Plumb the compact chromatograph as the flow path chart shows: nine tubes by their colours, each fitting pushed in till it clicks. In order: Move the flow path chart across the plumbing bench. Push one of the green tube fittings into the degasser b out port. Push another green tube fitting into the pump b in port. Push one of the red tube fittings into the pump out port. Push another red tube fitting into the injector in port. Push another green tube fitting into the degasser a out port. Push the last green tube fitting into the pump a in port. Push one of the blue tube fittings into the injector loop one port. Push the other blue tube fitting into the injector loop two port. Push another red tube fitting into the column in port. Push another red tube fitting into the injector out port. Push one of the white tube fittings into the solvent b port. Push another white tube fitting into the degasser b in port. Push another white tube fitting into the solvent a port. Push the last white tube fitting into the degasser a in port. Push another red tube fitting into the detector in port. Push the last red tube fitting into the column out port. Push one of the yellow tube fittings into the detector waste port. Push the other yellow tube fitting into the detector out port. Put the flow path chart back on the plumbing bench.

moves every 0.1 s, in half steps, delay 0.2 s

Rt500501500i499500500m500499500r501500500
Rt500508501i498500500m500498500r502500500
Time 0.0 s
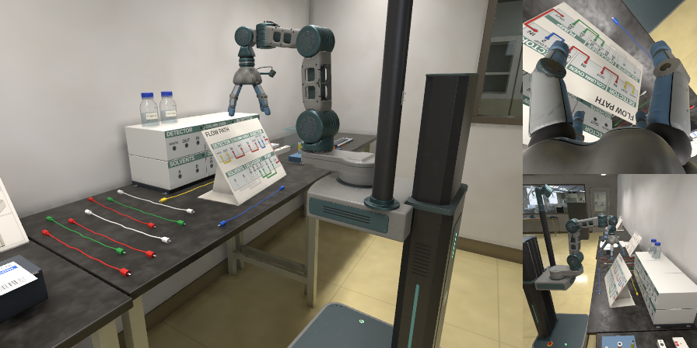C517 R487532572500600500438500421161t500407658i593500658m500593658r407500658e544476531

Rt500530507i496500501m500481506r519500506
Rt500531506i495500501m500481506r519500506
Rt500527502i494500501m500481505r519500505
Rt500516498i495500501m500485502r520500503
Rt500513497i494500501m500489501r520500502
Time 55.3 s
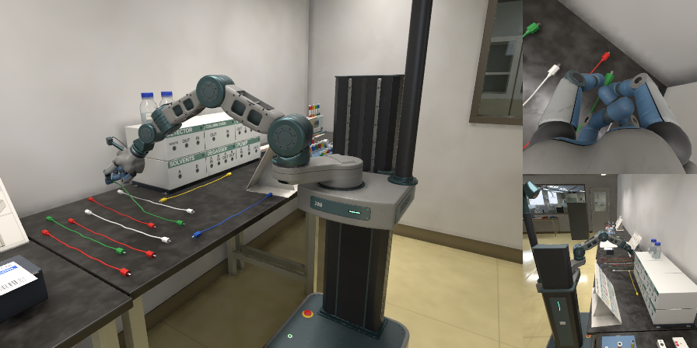C517 R364586541433571522554526580000t500475660i507500650m500488639r523500598e468507505

R537396472
R540396473
R541398470
R542398469
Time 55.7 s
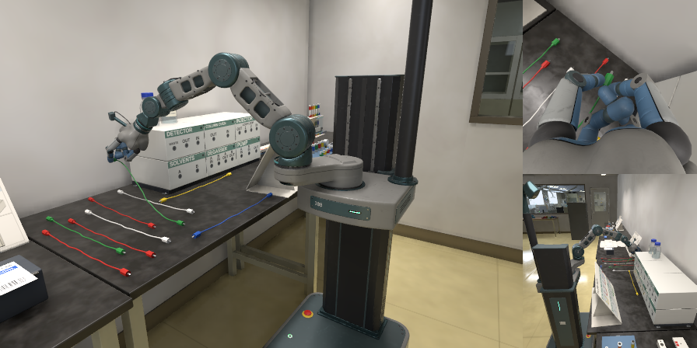C517 R372564535433571522554526580000t500475660i507500650m500488639r523500598e480494498

R544400468
R548402466499500498500
R553408464
R558410461
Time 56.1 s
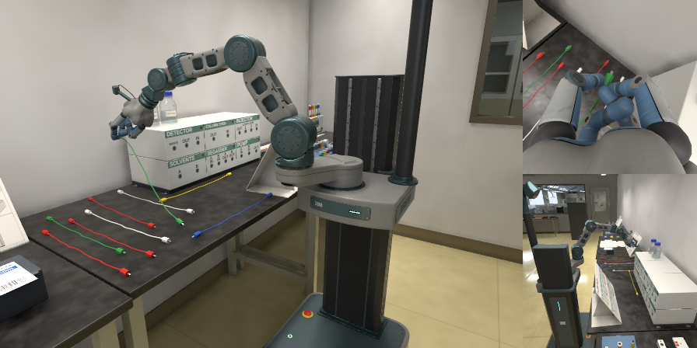C517 R382544529433571521553526580000t500475660i507500650m500488639r523500598e492484491

R566414466
R571420479
R575444515
R576470554
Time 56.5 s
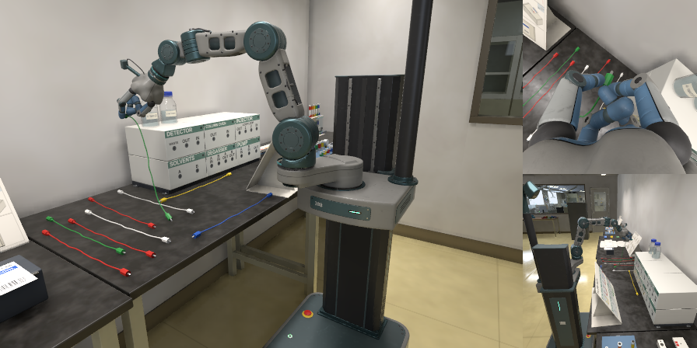C517 R395526523433571521554526580000t500475660i507500650m500488639r523500598e507478484

R572492584
R566504594
R563510596
R561512597499500498500
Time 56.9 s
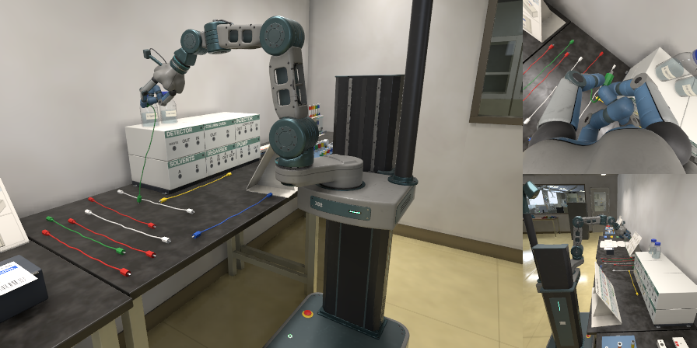C517 R410522537433571522554526580000t500475660i507500650m500488639r523500598e515476486

R562512598
R561510597
R563512596
R559510589
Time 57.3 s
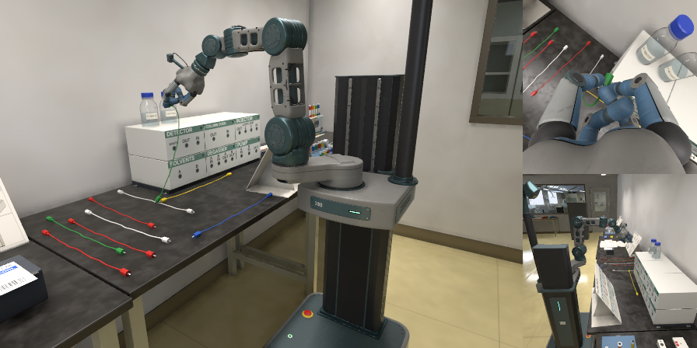C517 R423525557434572522554526580000t500475660i507500650m500488639r523500598e516476494

R537506557
R513502520
hold
hold
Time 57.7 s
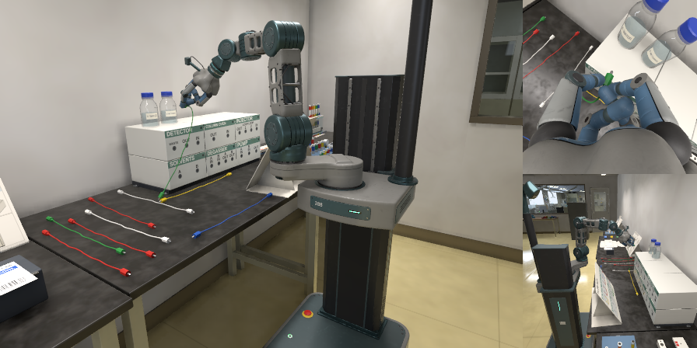C517 R431526570434572521554526580000t500475660i507500650m500488639r523500598e516476501

hold
R526506538
R553512574
R574520592
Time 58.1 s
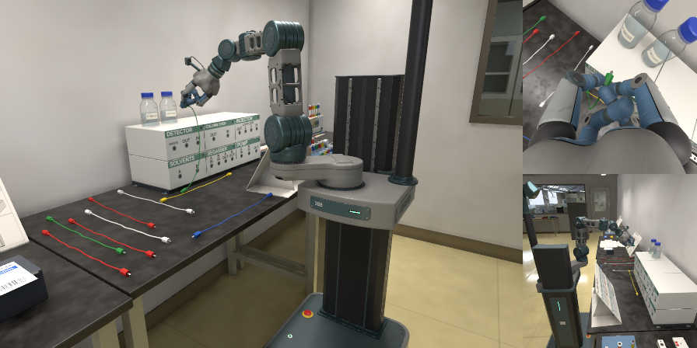C517 R432527572434572521554525580000t500475660i507500650m500488639r523500598e516476502

R579524580
R583532566
R588538559
R592542554
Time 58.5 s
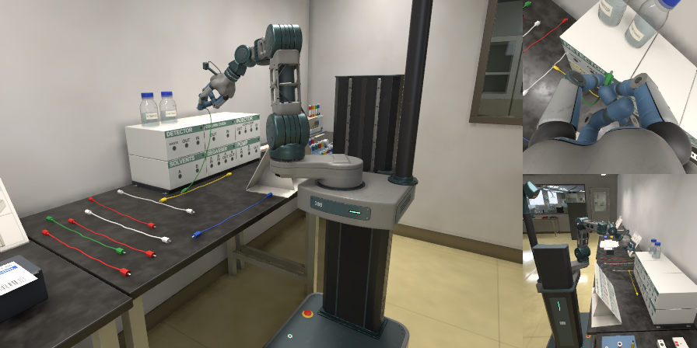C517 R448532589434572522554526580000t500475660i508500650m500488639r523500598e517477514

R594542549
R592544550
R590546551
R586546555
